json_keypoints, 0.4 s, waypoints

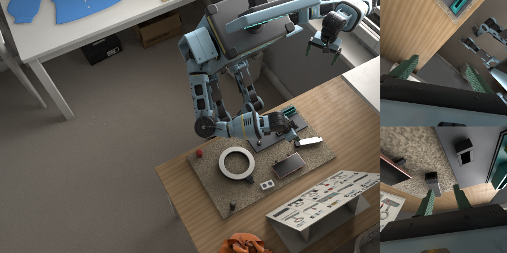R 540 4 832, 14 56 -82, -98 20 -3, 44. L 343 239 1041, 0 0 -100, -86 -50 0, 110. Base. Camera 1039 -736 2267, -47 20 -86, 47 88 -5
{"right": {"points": [522.7, -62.6, 929.8, 571.4, -2.1, 832.9, 508.6, 11.0, 830.8]}, "left": {"points": [342.1, 238.9, 1160.7, 286.4, 206.2, 1040.5, 398.8, 271.5, 1040.9]}, "base": [0.0, 0.0, 0.000]}

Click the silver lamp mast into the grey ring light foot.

{"right": {"points": [543.6, -64.9, 905.7, 601.5, 4.9, 820.9, 540.8, 25.8, 820.8]}, "left": {"points": [342.2, 238.9, 1160.4, 286.4, 206.3, 1040.3, 398.8, 271.6, 1040.6]}, "base": [-0.2, 0.0, 0.000]}
